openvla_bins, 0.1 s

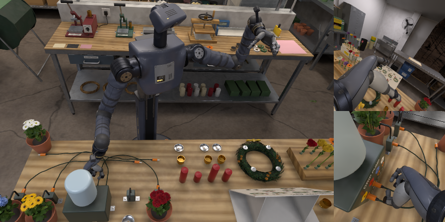R -354 350 1095, 27 91 32, -96 24 15, 13, tips 17 27 106, 17 68 108, 6 43 74, -10 40 66, -21 39 60. L 462 -300 1060, -48 82 -30, -81 -30 50, 96, tips 15 12 123, 21 -106 124, 4 -106 125, -13 -107 122, -28 -104 102. Base. Camera 1114, 7 -70 -71

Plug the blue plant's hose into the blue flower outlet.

129 130 129 128 128 128 35 128 128 128 128 128 128 128 128 128 128 128 128 128 128 128 128 128 128 128 128 128 255 128 128 128 128 128 128 128 128 128 128 128 128 128 128 128 128 128 128
